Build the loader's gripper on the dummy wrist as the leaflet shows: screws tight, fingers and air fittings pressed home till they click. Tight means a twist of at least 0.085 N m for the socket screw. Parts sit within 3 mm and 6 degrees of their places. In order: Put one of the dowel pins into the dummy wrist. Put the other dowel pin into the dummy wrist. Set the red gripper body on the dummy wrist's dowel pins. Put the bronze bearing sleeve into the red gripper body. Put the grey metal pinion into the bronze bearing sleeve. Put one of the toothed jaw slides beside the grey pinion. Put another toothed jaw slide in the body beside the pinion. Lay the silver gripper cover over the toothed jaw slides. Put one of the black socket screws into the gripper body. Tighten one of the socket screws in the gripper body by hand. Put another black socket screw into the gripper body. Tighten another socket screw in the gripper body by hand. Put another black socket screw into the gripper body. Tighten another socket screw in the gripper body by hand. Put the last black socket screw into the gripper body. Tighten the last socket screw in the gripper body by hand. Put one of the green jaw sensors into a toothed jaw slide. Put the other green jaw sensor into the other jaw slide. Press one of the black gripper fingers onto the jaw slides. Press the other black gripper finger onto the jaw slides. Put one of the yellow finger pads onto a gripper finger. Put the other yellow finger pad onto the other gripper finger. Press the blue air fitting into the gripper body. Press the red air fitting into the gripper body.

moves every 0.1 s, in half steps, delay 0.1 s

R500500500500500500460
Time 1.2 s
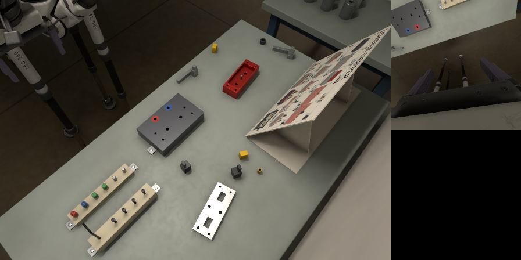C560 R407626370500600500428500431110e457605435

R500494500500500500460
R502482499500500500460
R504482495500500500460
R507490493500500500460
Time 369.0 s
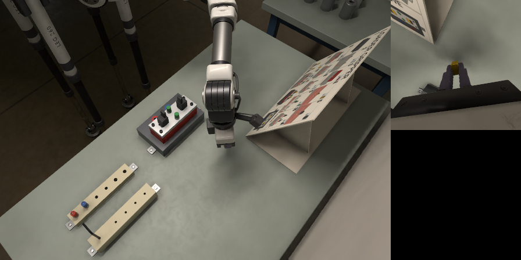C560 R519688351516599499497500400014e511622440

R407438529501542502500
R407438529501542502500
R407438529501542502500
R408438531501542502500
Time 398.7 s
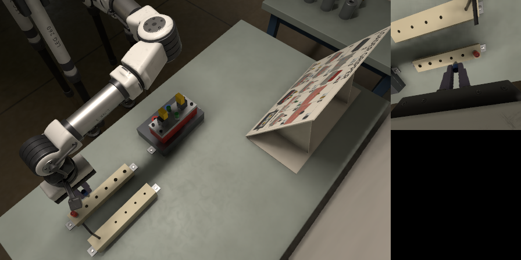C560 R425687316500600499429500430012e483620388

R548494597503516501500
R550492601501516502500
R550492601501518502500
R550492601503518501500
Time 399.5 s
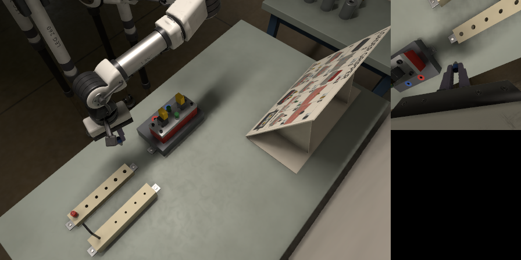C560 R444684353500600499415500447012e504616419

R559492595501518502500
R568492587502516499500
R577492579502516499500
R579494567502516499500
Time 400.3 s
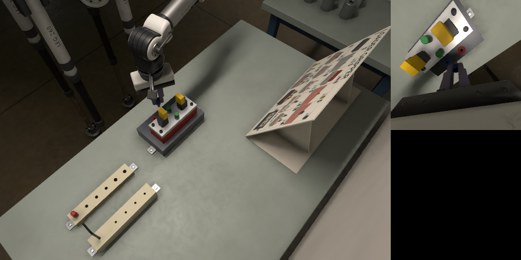C560 R471681385500600500405500467012e511616466

R522514512500504500500
R510522508
R504524502
R500516500
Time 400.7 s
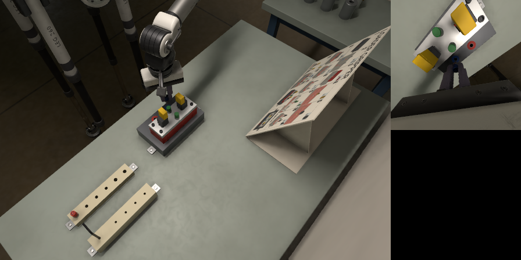C560 R475684387500600500405500470012e511618469

hold
R500500500
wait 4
R500502500
R500506500501500502500
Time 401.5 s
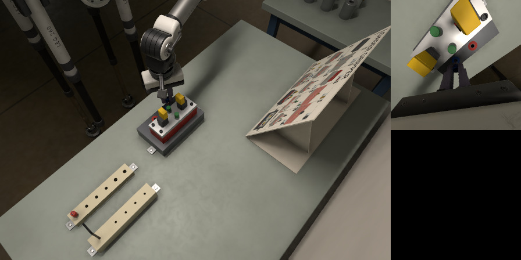C560 R475686387500600500405500470012e511619469

R502510499
R502512499
R500512500
R500512500
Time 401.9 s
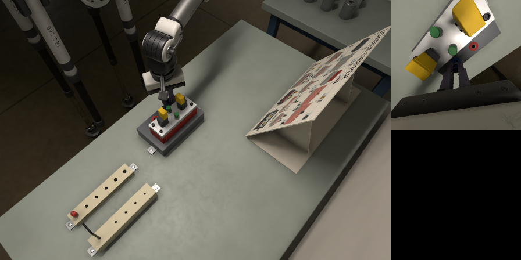C560 R476688387499600501405500470012e511620469

R500512500
R500512500
R500512500
R500514500
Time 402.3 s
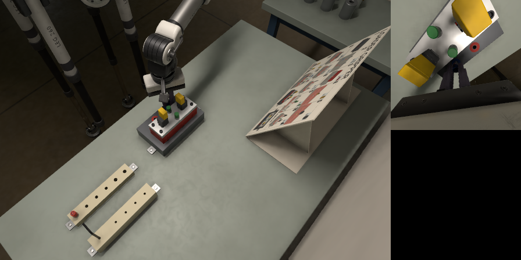C560 R476690387499600501405500470013e511621469

R500520500
R500524500
R502502499
hold
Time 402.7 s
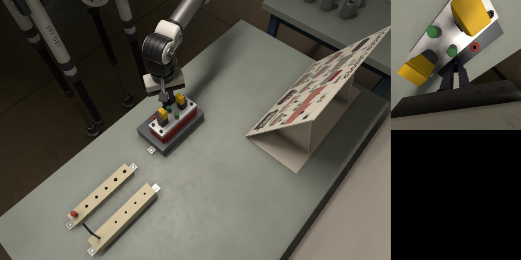C560 R476690387500600500405500470013e511621469

R500502500
R498502501
hold
hold
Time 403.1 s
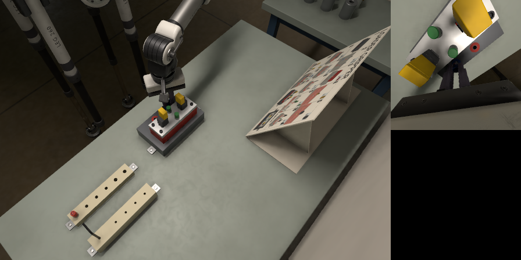C560 R476690387500600500405500470012e511621469

R498492501
R498482501
R500476500
R500480500
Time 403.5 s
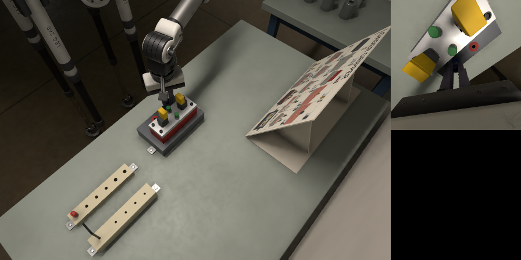C560 R475687387499600501405500470012e511619469

R502488499
hold
R500498500
hold
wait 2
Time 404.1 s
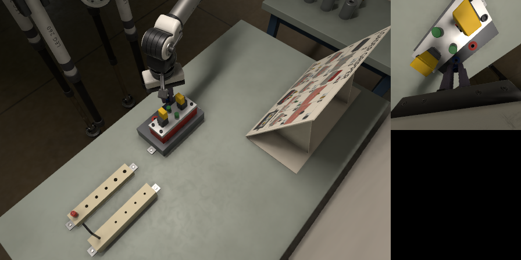C560 R475685387499600501405500470012e511618469

hold
R500504500
R498508501502500499500
R498510501
R499510503502500499500
R500510500
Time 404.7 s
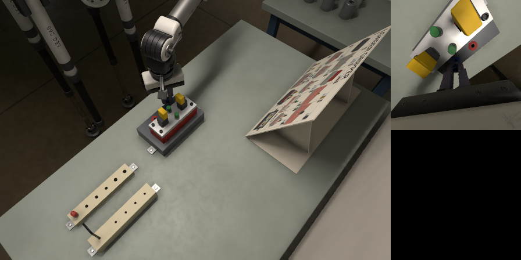C560 R475686387500600501405500470012e511619469

R500512500
R500512500
R500512500
R500510500
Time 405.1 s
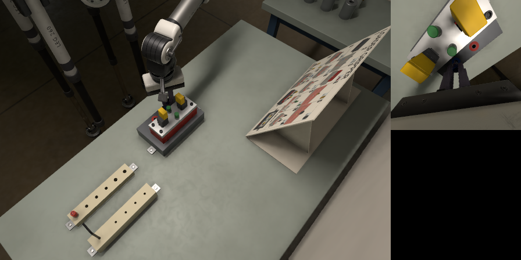C560 R475689387500600502405501470012e511620468

R500510500
R500510500
R500512500
R500512500
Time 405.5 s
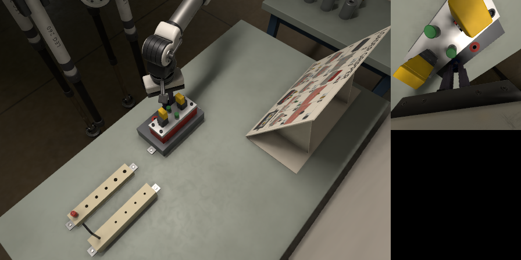C560 R475691387500600502405500470012e511621468

R500512500
R500512500
R501510502
R501514502
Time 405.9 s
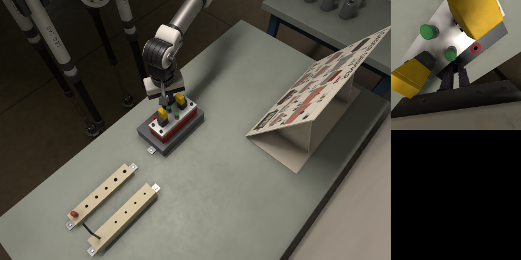C560 R475693387500600502405500470012e511622468

R501518502
R500522500
R500526500
R502502499
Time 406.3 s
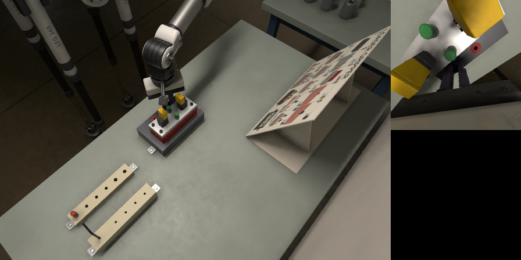C560 R475693387500600501405501470013e511622468

hold
hold
hold
hold
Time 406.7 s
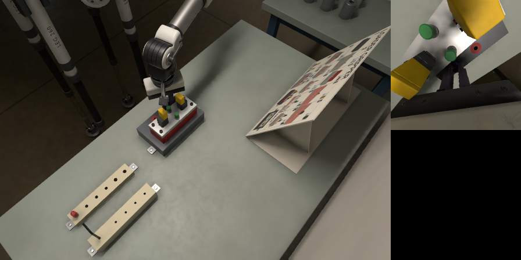C560 R475693387500600501405500470013e511622468

hold
R500498500
R500496500
R500494500
hold
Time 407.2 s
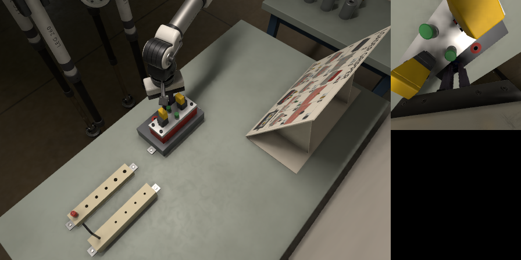C560 R475693387500600501405500470012e511622468

hold
hold
hold
R500500500
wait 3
R500500500500500500510
hold
hold
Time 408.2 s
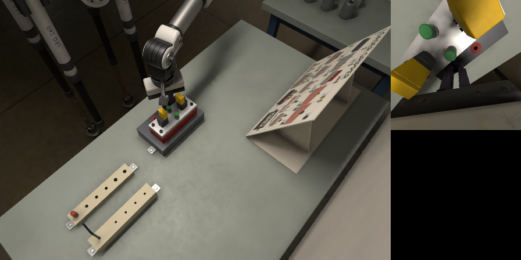C560 R475693387500600501405500470013e511622468

hold
hold
hold
R500484500
R500466500501500502500
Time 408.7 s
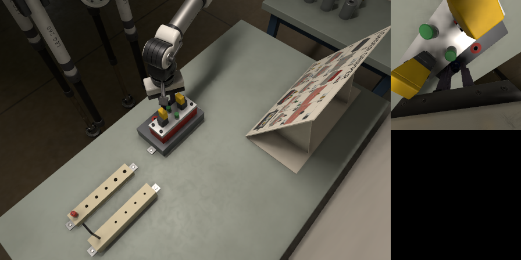C560 R475693387500600501405500470022e511622468

R499448498
R495444496500498500506
R488450491
R481462488500496500500
